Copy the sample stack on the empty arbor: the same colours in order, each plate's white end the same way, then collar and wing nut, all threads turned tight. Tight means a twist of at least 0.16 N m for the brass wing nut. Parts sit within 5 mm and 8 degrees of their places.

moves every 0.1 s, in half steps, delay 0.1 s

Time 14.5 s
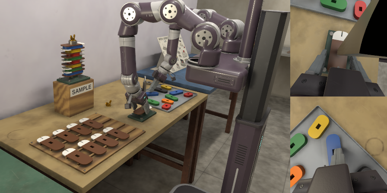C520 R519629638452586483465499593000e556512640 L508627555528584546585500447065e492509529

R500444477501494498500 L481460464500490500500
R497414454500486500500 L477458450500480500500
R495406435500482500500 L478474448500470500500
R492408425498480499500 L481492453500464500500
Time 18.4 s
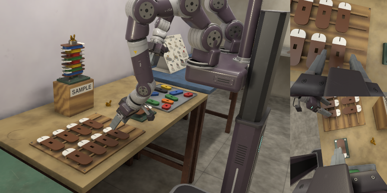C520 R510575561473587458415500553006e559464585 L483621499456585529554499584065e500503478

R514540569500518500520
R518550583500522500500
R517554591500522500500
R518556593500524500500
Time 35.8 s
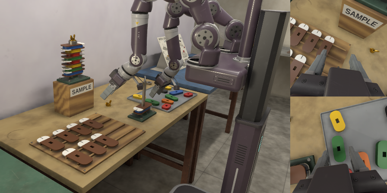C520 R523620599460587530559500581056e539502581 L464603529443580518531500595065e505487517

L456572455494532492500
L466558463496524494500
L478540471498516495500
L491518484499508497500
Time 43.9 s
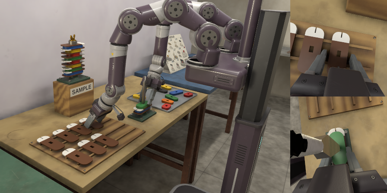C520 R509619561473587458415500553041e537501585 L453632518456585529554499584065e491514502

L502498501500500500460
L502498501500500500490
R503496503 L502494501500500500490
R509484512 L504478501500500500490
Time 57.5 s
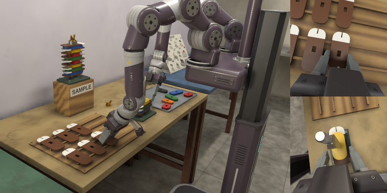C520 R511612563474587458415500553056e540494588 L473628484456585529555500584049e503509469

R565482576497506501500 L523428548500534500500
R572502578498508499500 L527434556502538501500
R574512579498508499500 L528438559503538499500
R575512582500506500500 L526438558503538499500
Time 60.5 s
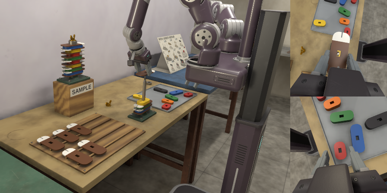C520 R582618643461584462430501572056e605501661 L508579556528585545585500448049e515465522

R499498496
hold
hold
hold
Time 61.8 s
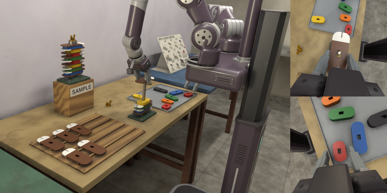C520 R581625643461584462430501572056e604508662 L508589556528585545585500448049e508473523

R500516500 L499580496
R499512497 L499586496
R501510498 L499582496
R501508498 L499562496
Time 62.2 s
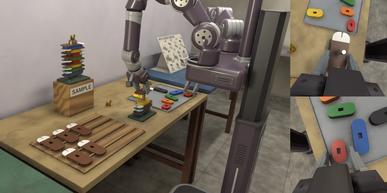C520 R581628643461584462430501572056e604511662 L508604556529585545585499447049e500487526

R501506498 L499538496
R501502496 L499516497
R501500496
hold
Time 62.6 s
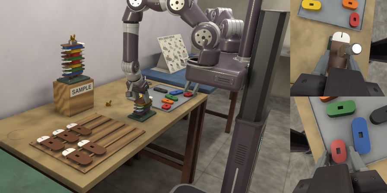C520 R581630643461584462430501572056e604513663 L508614556528585545585500448049e497496527

R501498498500500500460 L499498496500500500516
R501498498500500500460
R501498498500500500460
R501498498502500501490
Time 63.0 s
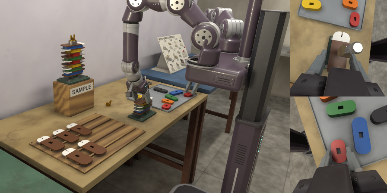C520 R581630643461584462430501572040e604513663 L508614556528585545585500448065e497496527

R501496498502500501490 L501496498
R501480498500500500490 L495484490
R498460495 L487470476
R485440478500498500500 L472464460500490500500
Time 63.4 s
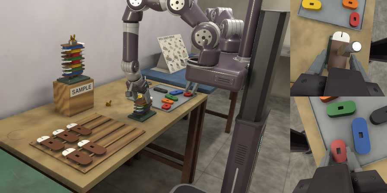C520 R581629643461584462431500572040e604512662 L507613555528585545585500448065e497495526

R468426459 L456468451500478500500
R455424446499494502500 L447484452500470500500
R448428437497494501500 L445502457500466500500
R445430434497494501500 L446512460500462500500
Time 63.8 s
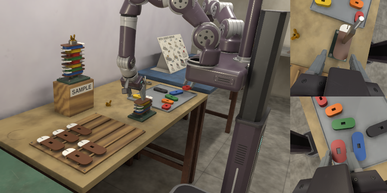C520 R576615636462584462429500571040e598498658 L499607547522585548591500459065e496489516

R445432434497494501500 L446514460500462500500
R445430434499492502500 L448512461500462500500
R445430432499492502500 L446510460499460502500
R444430431497494501500 L447512458499460502500
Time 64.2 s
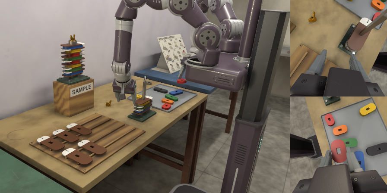C520 R564601623464584460426500567040e585483646 L488610539508585553599499486065e494492507

R443432433497494501500 L447512458499462502500
R445432434497494501500 L449512459500462500500
R443434433497494501500 L449510459500460500500
R440440430497492501500 L449510459500460500500
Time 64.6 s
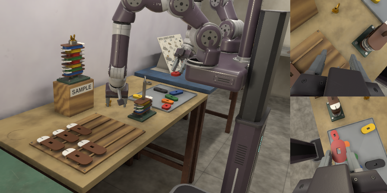C520 R552587609466585459423500564040e576469628 L476612530493585553599499514065e493495500

R439446428499492502500e489462409 L447510458497462501500e496508486
R435454424499494502500 L447512458497462501500e496512482
R434464422497494501500 L449510459499460502500e500516483
R430474420497492501500 L449510459499460502500
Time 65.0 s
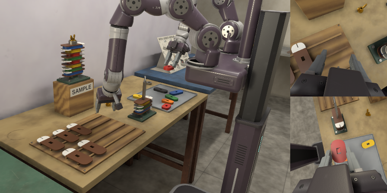C520 R539576594468585458420500561040e573460609 L465615521479585548591499541065e492498495

R430484420 L449512459500462500500
R429492420499494502500 L449510459500462500500
R431500419499494502500 L449508459499462502500
R430504420499494504500 L451508459497462501500
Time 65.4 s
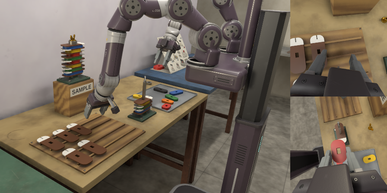C520 R524572577470585456418501557040e567460596 L454618512466585541576499565065e491502492

R437508427497494503500 L454510461497464501500
R450506442497496501500 L464506468499470502500
R465504460499498502500 L478502479499480502500
R482500479 L491500490500490500500
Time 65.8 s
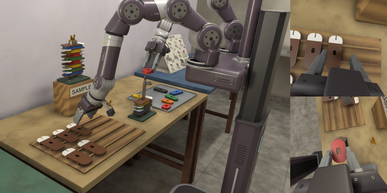C520 R511574562472584454415501553040e560464587 L444621504457585531557499582065e491505490

hold
hold
hold
hold
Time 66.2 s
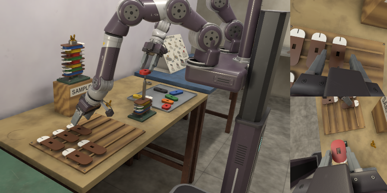C520 R509574559471584454415500553040e559465586 L442621502456585529553499585065e490506490

hold
R504500501 L503496503
hold
hold
R504498501
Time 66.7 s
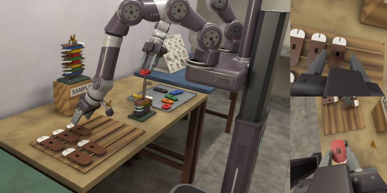C520 R509574559471584454415500553040e558465586 L442621503456585529554499584065e491506490

hold
hold
R504508501 L504502501
R505518504 L504506501
R503524503 L502510501
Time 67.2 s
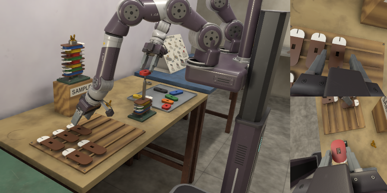C520 R509576559471584454415500553040e558466586 L443621503456585529554499584065e490506491

R504524501 L502514501
R504524501500500500500 L503518499
R504524501 L504522499
R502532501 L502520501
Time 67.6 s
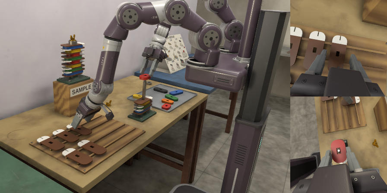C520 R509581559471584454415500553040e555470586 L443625503456585529554499584065e490509490

R504544499 L502518501
R504562499 L502514501
R504576501 L502512501
R504582501 L502508501
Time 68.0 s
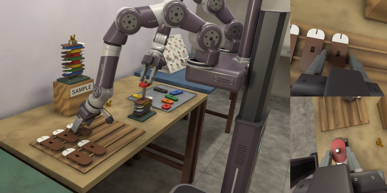C520 R509592559472584454415500553040e549477586 L443629503456585529554499584065e489513490

R506578502 L503508499
R506558502 L504508499
R504536501 L502506501
R504516501 L502502501
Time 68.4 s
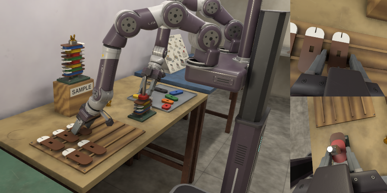C520 R509607559471584454415500553040e542491586 L443632503456585529554499584065e489516490

hold
hold
R504498501500500500516 L504496501499500502460
L504496501499500502460
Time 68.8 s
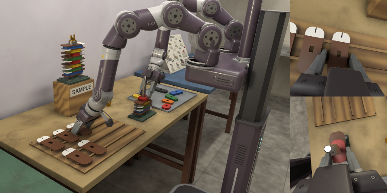C520 R509608559471584454415500553040e541493586 L443632503456585529554499584065e489516490

L502496501500500500460
L502498501500500500490
R504496501 L502496501500500500490
R509484510 L504478501500500500490
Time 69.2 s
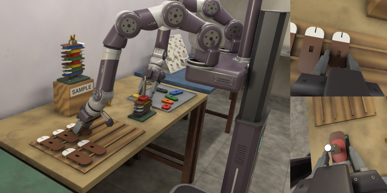C520 R509608559471584454415500553056e541493586 L443632503455585529554500584049e489516490

R515470522500502500500 L507458505500498500500
R527462539500510500500 L518438515500488500500
R537466551500520500500 L532426528500476500500
R538484554501530498500 L542424538500468500500
